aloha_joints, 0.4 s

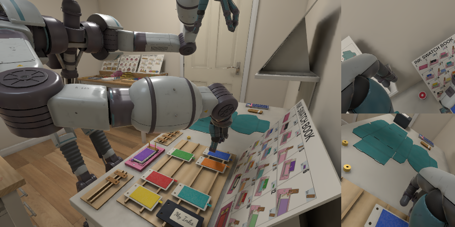R joints 91 19 -81 74 95 -57 -44, 752 118 52, -1 0 -100, 0 100 0, 34, tips 23 20 139, 23 95 141, 9 55 93. L joints 103 52 -46 118 68 -105 51, 660 240 495, 0 0 -100, -100 0 0, 119, tips 22 14 152, 30 -130 154, 6 -130 154. Torso joints 482. Base. Camera 906 -455 412, -51 78 -36, 84 54 -2
[1.792, 0.916, -0.796, 2.052, 1.183, -1.836, 0.896, 1.00, 0.022, 0.014, 0.152, 0.030, -0.130, 0.154, 0.006, -0.130, 0.154, 1.586, 0.335, -1.421, 1.295, 1.662, -0.994, -0.769, 0.29, 0.023, 0.020, 0.139, 0.023, 0.095, 0.141, 0.009, 0.055, 0.093, 0.482, 0.000, 0.000, 0.000]

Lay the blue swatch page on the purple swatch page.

[1.791, 0.917, -0.795, 2.052, 1.184, -1.835, 0.896, 1.00, 0.022, 0.014, 0.152, 0.030, -0.130, 0.154, 0.006, -0.130, 0.154, 1.568, 0.325, -1.418, 1.273, 1.658, -0.985, -0.800, 0.29, 0.023, 0.020, 0.139, 0.023, 0.095, 0.141, 0.009, 0.054, 0.094, 0.482, 0.000, 0.000, 0.000]
